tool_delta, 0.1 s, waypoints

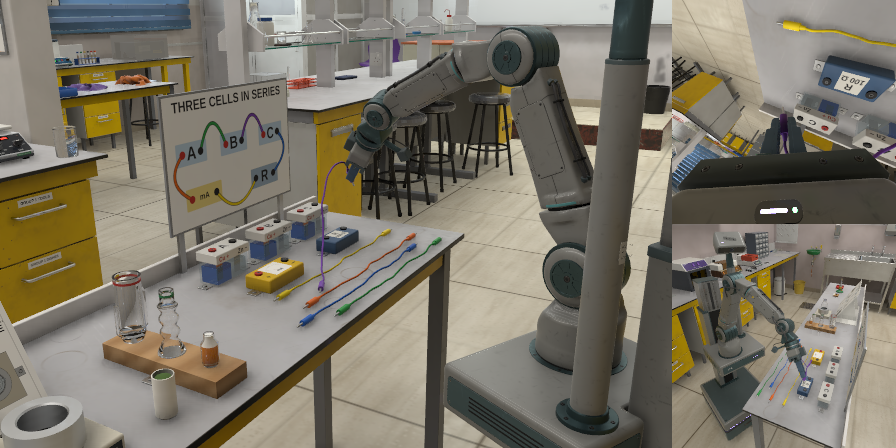R 34 368 1552, -29 76 59, -38 47 -79, 11. Base. Camera 530, 0 30 95, 100 2 0

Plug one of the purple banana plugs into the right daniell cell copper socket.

R437539522485497536490 B500500500
